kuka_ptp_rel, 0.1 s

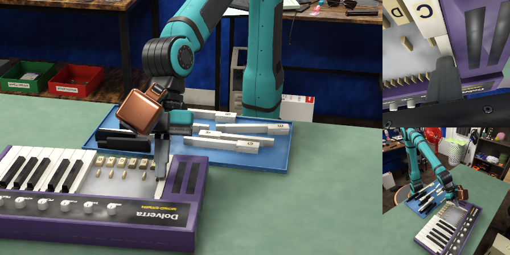R joints 7 -4 113 17 40 -31, 717 -40 55, 53 12 -84, -23 97 0, 0. Camera 1556 345 660, -82 -31 -48, -35 94 -1

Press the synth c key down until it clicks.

; hold
